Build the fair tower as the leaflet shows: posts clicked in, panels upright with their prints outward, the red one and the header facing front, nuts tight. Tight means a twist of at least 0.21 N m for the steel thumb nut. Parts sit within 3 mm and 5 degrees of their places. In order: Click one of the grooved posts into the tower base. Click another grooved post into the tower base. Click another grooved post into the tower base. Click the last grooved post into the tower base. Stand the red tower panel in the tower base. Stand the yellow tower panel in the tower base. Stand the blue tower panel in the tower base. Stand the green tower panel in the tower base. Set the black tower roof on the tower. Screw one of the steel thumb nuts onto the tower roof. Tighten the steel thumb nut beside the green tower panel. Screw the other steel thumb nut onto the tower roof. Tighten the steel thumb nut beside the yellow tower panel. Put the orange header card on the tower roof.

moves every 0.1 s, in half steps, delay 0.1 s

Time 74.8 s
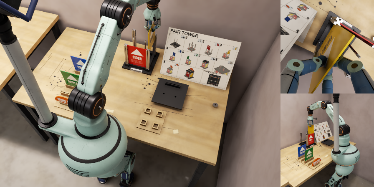C555 R509743530497600499405498533000t500491645i505503645m496503645e473654457

R500596500
R500594500
R500580500
R500558500
R500536500
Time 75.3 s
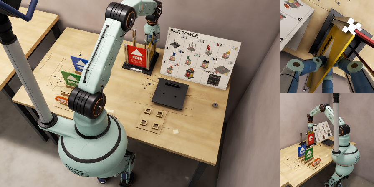C555 R509766530497600499405498532000t500491645i505503645m496503645e476662462

R500518500
R500506500
hold
hold
R500500500
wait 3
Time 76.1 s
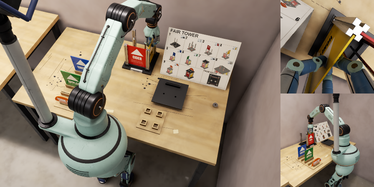C555 R509768530497600499405498533000t500490646i506504645m495504646e476663463

Rt500520488i476486480m524486480
Rt500504498i495497497m505497497
Rt500498500i502501500m498501500
Rt500496500i504501500m496501500
Rt500496500i505502500m495502500
hold
Rt500498500i502501500m498501500
Rt500501500i503501500m496502500
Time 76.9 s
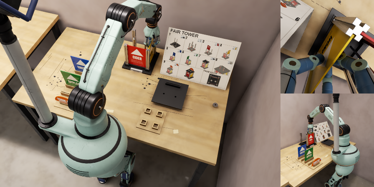C555 R509768530497600499405498533010t500485646i511506646m490506646e476663463

R500494500t500498500i504502500m494503500
R500478500t500497501i504503501m495503501
R500456500i503502501
R498438500500498500500
R486428497500492500500t500497500i503502500m498501500
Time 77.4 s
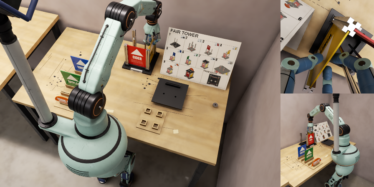C555 R509759530497600499405498532019t500482647i515509646m485509647e475659461

R457426489500484500500i502501500m498501500
R427430480500476500500
R401446474500466500500
R386460470500458500500
R380474468500452500500
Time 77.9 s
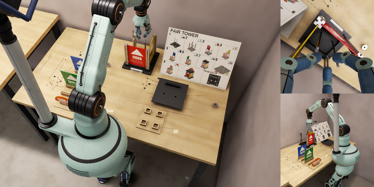C555 R489743524498600500400498506023t500480647i517510646m483510647e462643451

R376482467500446500500
R376488469500442500500
R380494470500442502500
R380500468500442502500
R380504468500440500500
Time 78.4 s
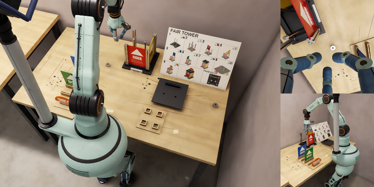C555 R458740517499600500409499459023t500480647i517510646m483510647e450634443

R380506468500440500500
R378512470500444502500
R378518470500446502500
R378526470500450500500
R382538471500456500500
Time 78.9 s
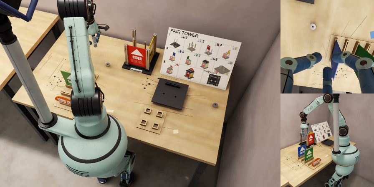C555 R425743508500600500443500418023t500480647i517510646m483510647e438630438

R395554476500462502500
R424566483500472502500
R453568490501482502500
R478556497501492502500
R496538499500498502500
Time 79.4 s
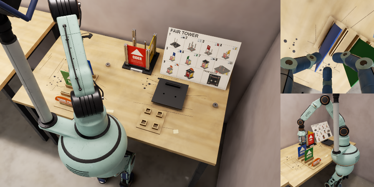C555 R404760503500600500468500405023t500480647i517510646m483510647e427636445

hold
hold
R500500500
hold
R498504500
R495512495
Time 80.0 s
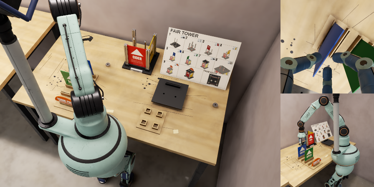C555 R404762503500600500468500405023t500480647i517510646m483510647e427637446

R494524492
R497532497
R500538502
R501544502
R500538502
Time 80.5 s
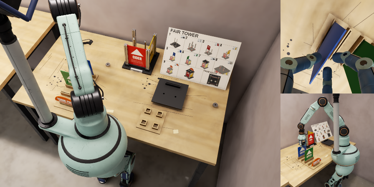C555 R403769502500600499468499405023t500480647i517510646m483510647e425640450

hold
R500506502t500505500i497498500m504497500
R502516500
R502524500t500505500i496498500m505497500
R500516502t500505500i496498500m505497500
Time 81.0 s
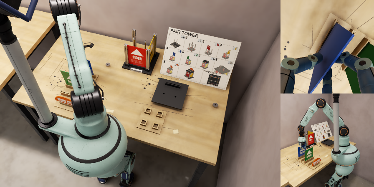C555 R403776502500600499468499405016t500484647i515508646m486508647e424644454

Rt500505500i496498500m505497500
Rt500505500i496498500m505497500
Rt500505500i496498500m505497499
Rt500500499i496498500m506497499
Rt500499499i496497500
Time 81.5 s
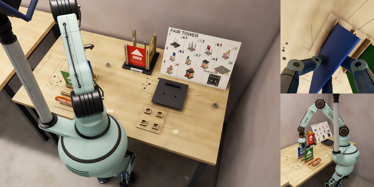C555 R403777503500600500468500405006t500489647i510506647m491505647e424645455

Rt500512494i488493492m513491491
Rt500525485i474485478m527484476
Rt500535475i465480462m536479460
Ri465480462m536478460
R500492500i466480463
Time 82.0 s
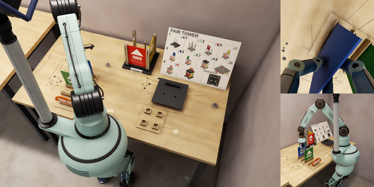C555 R403777503500600500468500405000t500492646i506504645m496504645e424645455

R500474498m535478461
R500454498
R502440500500504500500
R508426508500514500500
R522410518500530500500
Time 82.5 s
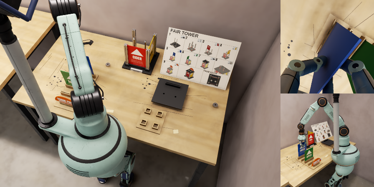C555 R404764503500600500463500407000t500492646i505504645m496504645e426638447

R540406530500546500500
R558412539498560500500
R571422544498570500500
R577434546500576500500
R578442544500580500500
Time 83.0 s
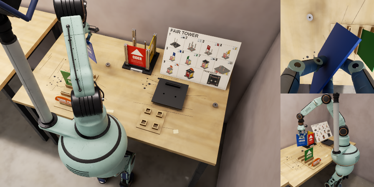C555 R418743512500600500422500437000t500492646i505504645m496504645e433633441

R579450540500582500500
R581454539500586498500
R580458536500586498500
R578462536500584500500
R578464536500584500500
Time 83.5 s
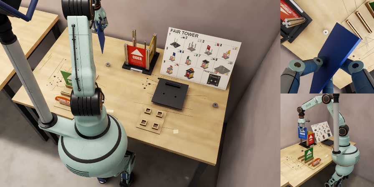C555 R442728524500600501402500520000t500492646i506504645m496504645e443634443

R580466534500584500500
R580468534500584500500
R584468537502586500500
R587472538502586499500
R589476538500582498500
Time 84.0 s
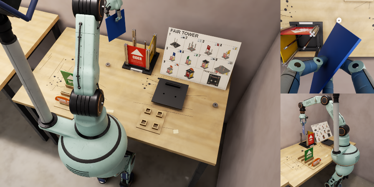C555 R462720533500600501440499580000t500492646i506504645m496504645e449637448

R595480542500580500500
R598488545502578500500
R601502550502572500500
R597516551502564500500
R581536547502550499500
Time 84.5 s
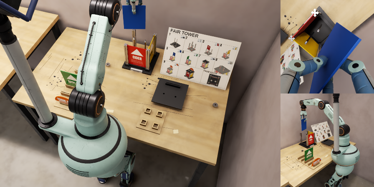C555 R491718547500600501514499599000t500492646i506504645m496504645e464657463

R557548537500536498500
R528546521500520500500
R510534509502508499500
R501516502502502499500
hold
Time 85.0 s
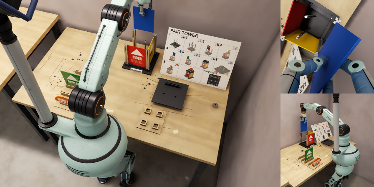C555 R499728552501600501533498595000t500492646i506504645m496504645e469668469

R500500500
hold
hold
R502504500498502500500
R504506501498504500500
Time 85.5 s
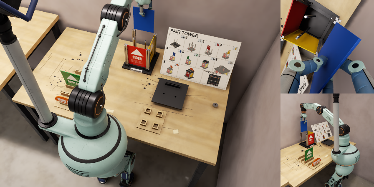C555 R499728552501600501533499594000t500492646i506504645m496504645e469669469

R504508501
R502506499
R500506500
R500508502
R500512500
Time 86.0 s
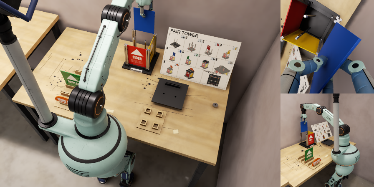C555 R500730552501600501534499594000t500492646i506504645m496504645e469669470

R500512500
R500508500
hold
hold
hold
R500520500
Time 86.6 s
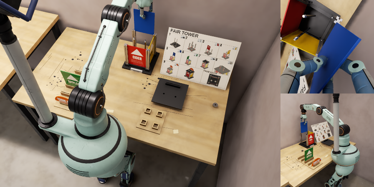C555 R500732552501600501534499594000t500492646i506504645m496504645e469669470

R500544500
R500570500
R500586500
R500598500
R500596500
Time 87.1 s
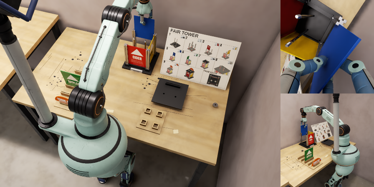C555 R500749552501600500534499594000t500492646i506504645m496504645e470673471

R500592500
R500582500
R500560500
R500538500
R500516500
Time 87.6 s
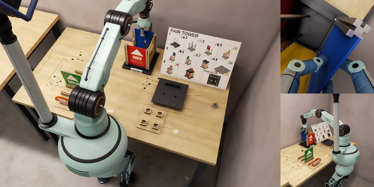C555 R500770552501600500534499594000t500492646i506504645m496504645e471680474

hold
R500500500
hold
Rt500525483i472483475m529482473
Rt500509495i489493493m511493493
Rt500499500i501500500m499500500
Rt500497500i502501500m498501500
Rt500496500i504502500m496502500
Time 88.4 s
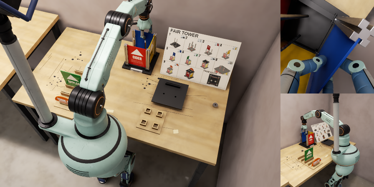C555 R500771552501600501534499594002t500490646i507505646m495505646e471680474

Rt500494500i504502500m493503500
Rt500494500i505502501m493502500
Rt500498500
R500498500t500498501i504502501m495501501
R500482500t500499500
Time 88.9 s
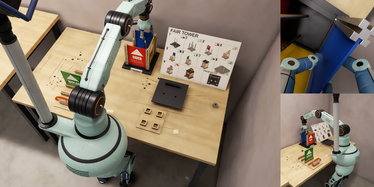C555 R500771552501600501534499594015t500484646i513508646m487508646e471680474

R500464500m498501500
R498446500
R497432497t500498500i503501500m498501500
R490426491498500500500m498501500
R477424484
